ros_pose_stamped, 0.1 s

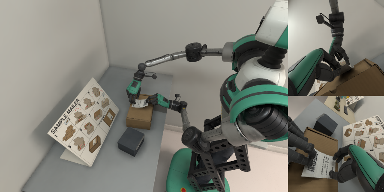R 566 -44 116, 0 1 -100, 14 99 1, 32, tips 15 23 125, 24 70 125, 6 70 125, -10 40 66, -21 39 59. L 482 -60 118, 86 19 -48, -47 -9 -88, 0, tips 15 -41 124, 24 -51 126, 5 -52 124, -10 -43 56, -22 -42 51. Base. Camera 263 647 878, 24 -68 -69, -94 -35 2
right_pose: {position: {x: 0.5662, y: -0.0443, z: 0.1162}, orientation: {x: 0.072, y: 0.997, z: 0.003, w: 0.001}}
right_gripper: {position: 0.0318}
right_thumb: {thumb_x: 0.0151, thumb_y: 0.0233, thumb_z: 0.1246}
right_index: {index_x: 0.0235, index_y: 0.0702, index_z: 0.1251}
right_middle: {middle_x: 0.0061, middle_y: 0.0700, middle_z: 0.1252}
right_ring: {ring_x: -0.0097, ring_y: 0.0404, ring_z: 0.0663}
right_little: {little_x: -0.0208, little_y: 0.0394, little_z: 0.0594}
left_pose: {position: {x: 0.4824, y: -0.0603, z: 0.1177}, orientation: {x: -0.665, y: 0.543, z: -0.320, w: 0.400}}
left_gripper: {position: 0.0000}
left_thumb: {thumb_x: 0.0146, thumb_y: -0.0409, thumb_z: 0.1237}
left_index: {index_x: 0.0236, index_y: -0.0513, index_z: 0.1256}
left_middle: {middle_x: 0.0055, middle_y: -0.0522, middle_z: 0.1244}
left_ring: {ring_x: -0.0099, ring_y: -0.0428, ring_z: 0.0561}
left_little: {little_x: -0.0219, little_y: -0.0420, little_z: 0.0506}
base: {forward: 0.0000, left: 0.0000, turn_left: 0.000}

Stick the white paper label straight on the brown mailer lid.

right_pose: {position: {x: 0.5658, y: -0.0421, z: 0.1027}, orientation: {x: 0.073, y: 0.997, z: 0.003, w: 0.002}}
right_gripper: {position: 0.0312}
right_thumb: {thumb_x: 0.0147, thumb_y: 0.0228, thumb_z: 0.1245}
right_index: {index_x: 0.0236, index_y: 0.0700, index_z: 0.1249}
right_middle: {middle_x: 0.0061, middle_y: 0.0693, middle_z: 0.1253}
right_ring: {ring_x: -0.0098, ring_y: 0.0404, ring_z: 0.0668}
right_little: {little_x: -0.0206, little_y: 0.0394, little_z: 0.0595}
left_pose: {position: {x: 0.4825, y: -0.0605, z: 0.1178}, orientation: {x: -0.665, y: 0.543, z: -0.320, w: 0.400}}
left_thumb: {thumb_x: 0.0168, thumb_y: -0.0525, thumb_z: 0.1195}
left_index: {index_x: 0.0215, index_y: -0.0432, index_z: 0.1223}
left_middle: {middle_x: 0.0052, middle_y: -0.0461, middle_z: 0.1209}
left_ring: {ring_x: -0.0101, ring_y: -0.0426, ring_z: 0.0560}
left_little: {little_x: -0.0216, little_y: -0.0420, little_z: 0.0505}
base: {forward: -0.0001, left: 0.0000, turn_left: 0.000}
